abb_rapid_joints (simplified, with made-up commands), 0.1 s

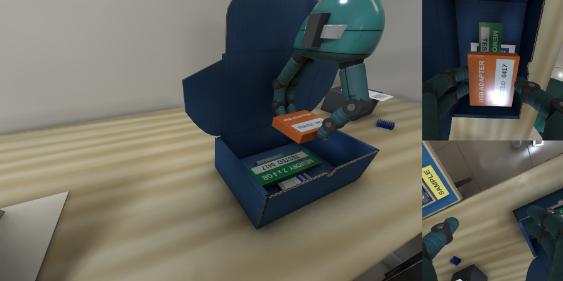R joints 82 100 -69 126 103 -82 -44, 349 -348 999, 0 1 -100, 1 100 1, 88, tips 0 -53 146, 12 52 147, -12 52 147. L joints 111 10 -91 68 105 -75 102, 428 -146 927, 0 -1 -100, -91 -41 1, 51, tips 0 34 145, 12 -34 146, -12 -34 146. Torso joints 476. Base. Head 0 34. Camera 196 0 1047, 82 0 -57, 0 -100 0
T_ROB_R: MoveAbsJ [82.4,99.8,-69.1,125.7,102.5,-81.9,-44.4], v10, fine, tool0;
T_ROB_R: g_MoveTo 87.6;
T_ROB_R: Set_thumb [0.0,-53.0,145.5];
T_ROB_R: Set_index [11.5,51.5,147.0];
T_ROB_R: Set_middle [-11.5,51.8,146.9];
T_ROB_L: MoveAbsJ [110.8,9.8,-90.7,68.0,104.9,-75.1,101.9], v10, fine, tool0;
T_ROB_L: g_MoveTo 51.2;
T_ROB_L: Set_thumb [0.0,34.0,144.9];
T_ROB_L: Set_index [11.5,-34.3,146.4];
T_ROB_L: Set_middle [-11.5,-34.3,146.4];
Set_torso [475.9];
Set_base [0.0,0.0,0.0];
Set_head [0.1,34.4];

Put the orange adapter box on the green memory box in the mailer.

T_ROB_R: g_MoveTo 87.8;
T_ROB_R: Set_thumb [0.0,-53.1,145.4];
T_ROB_R: Set_index [11.5,51.9,146.9];
T_ROB_R: Set_middle [-11.5,51.8,146.8];
T_ROB_L: MoveAbsJ [108.0,8.6,-92.0,66.4,102.8,-73.3,101.2], v200, fine, tool0;
T_ROB_L: g_MoveTo 36.3;
T_ROB_L: Set_thumb [0.0,-1.1,130.7];
T_ROB_L: Set_index [11.5,-4.2,137.4];
T_ROB_L: Set_middle [-11.5,-3.2,137.4];
Set_base [0.0,-0.2,0.0];
Set_head [0.2,34.4];
